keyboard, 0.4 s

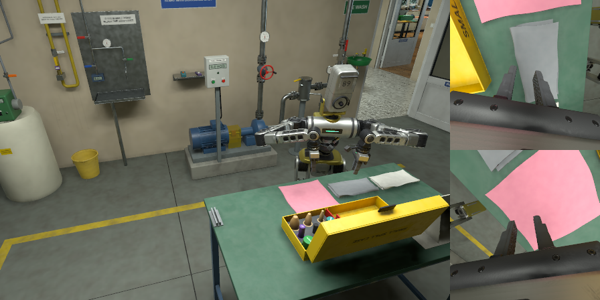R 474 875 1349, 11 99 -1, -16 0 -99, 30. L 691 875 1316, -10 99 2, 15 0 99, 30. Base. Camera 1037, -1 49 87, 100 2 0

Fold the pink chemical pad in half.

B 0 0 -3.0
